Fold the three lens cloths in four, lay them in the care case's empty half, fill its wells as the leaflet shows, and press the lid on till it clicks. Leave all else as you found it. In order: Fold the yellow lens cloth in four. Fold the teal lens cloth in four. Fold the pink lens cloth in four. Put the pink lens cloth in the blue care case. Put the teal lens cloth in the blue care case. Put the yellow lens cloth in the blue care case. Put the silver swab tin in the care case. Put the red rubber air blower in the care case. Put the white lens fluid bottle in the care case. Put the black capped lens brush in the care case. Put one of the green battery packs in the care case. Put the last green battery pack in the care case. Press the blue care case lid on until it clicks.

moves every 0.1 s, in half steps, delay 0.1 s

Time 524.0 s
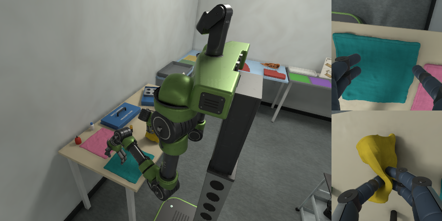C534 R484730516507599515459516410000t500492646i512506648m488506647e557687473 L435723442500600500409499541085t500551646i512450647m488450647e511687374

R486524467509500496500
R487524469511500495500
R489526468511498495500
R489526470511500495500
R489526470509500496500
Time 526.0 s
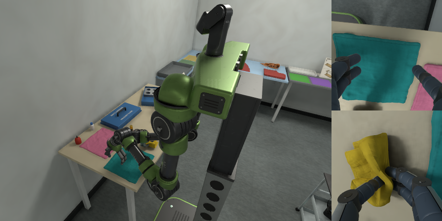C534 R477745500515593533461537415000t500492646i512506647m488506647e547687472 L435723441500600500409499541085t500551646i512450647m488450647e511687374

R503476503488500507500
R504470505484500509500
R502464506481500510500
R503460507476500510500
R503458507476500510500
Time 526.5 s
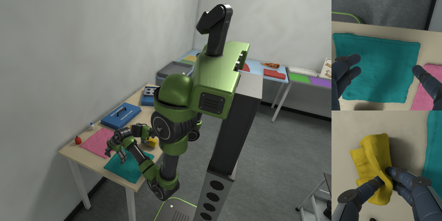C534 R477739501509597521459523411000t500492646i512506647m488506647e551687473 L435723441500600500409499541085t500551646i512450647m488450647e511687374

R502456506474500511500
R503458503475500513500
R503460503475500513500
R503460503475500513500
R503462501474500511500
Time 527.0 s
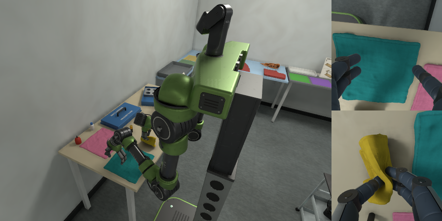C534 R477729501499600499458499409000t500492646i512506647m488506647e554687473 L435723442500600500409499541085t500551646i512450647m488450647e511687374

R503462501474500511500
R503464501474500511500
R503466503474500511500
R503468503477500512500
R503470501477500512500
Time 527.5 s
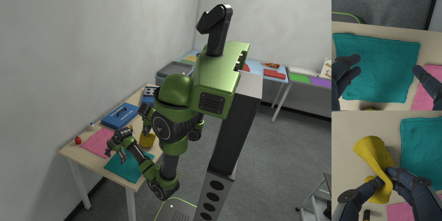C534 R477722502492598482459480411000t500492646i512506648m488506647e555687474 L435723442500600500409499541085t500551646i512450647m488450647e511687374

R503474501481500510500
R503478501483500507500
R502484499487500505500
R502488499491500504500
R502494499494500502500
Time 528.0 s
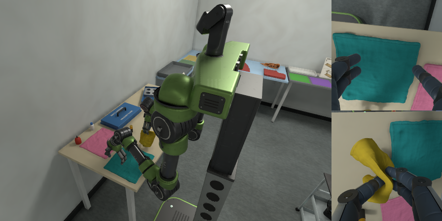C534 R477718502486594470461467414000t500493646i512506648m488506647e555687474 L435723442500600500409499541085t500551646i512450647m488450647e511687374

hold
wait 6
R502498499
hold
R504498498500498500500
R506498498500494500500
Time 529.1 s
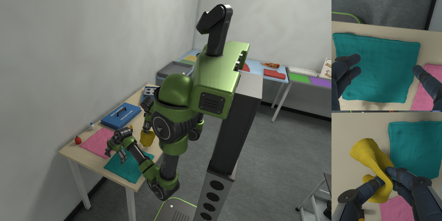C534 R478718502486594469461466414000t500493646i512506648m488506647e555687474 L435723442500600500409499541085t500551646i512450647m488450647e511687374

R510498493502490499500
R514498492504486498500
R519498490504480500500
R523500488504476500500
R527500486506472499500
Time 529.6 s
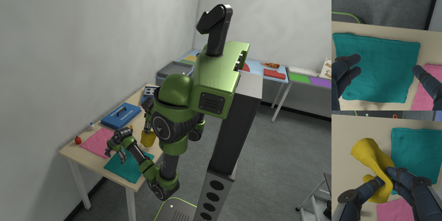C534 R481718500490595470471468410000t500493646i512506648m488506647e558687473 L435723442500600500409499541085t500551646i512450647m488450647e511687374

R530498485506470499500
R532498484506468499500
R532498484506466499500
R534500483508466499500
R534498483506466499500
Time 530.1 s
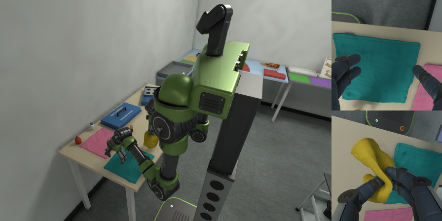C534 R487718497498596473494473404000t500493646i512506648m488506647e565687471 L435723442500600500409499541085t500551646i512450647m488450647e511687374

R535498481506468499500
R535498481506468499500
R535500481506466499500
R538500482505466502500
R538500482505466502500
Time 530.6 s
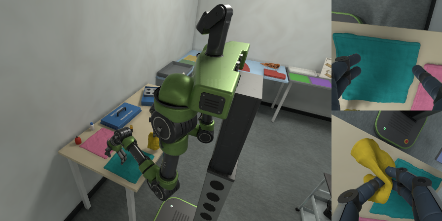C534 R495718493504597478518478404000t500493646i512506648m488506647e576686468 L435723442500600500409499541085t500551646i512450647m488450647e511687374

R540500481505466502500
R540500483505466502500
R540502483503466503500
R541502485503468503500
R541504485503468503500
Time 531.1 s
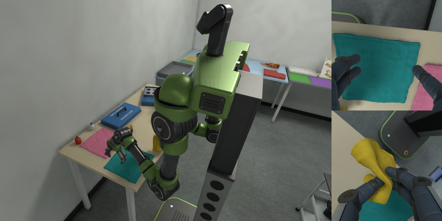C534 R503718490507598483542481411000t500493646i512506648m488506647e588682467 L435723442500600500409500541085t500551646i512450647m488450647e511687375

R543504484503466503500
R543506484503466501500
R543506484503466501500
R542508486503466503500
R542512486503468503500
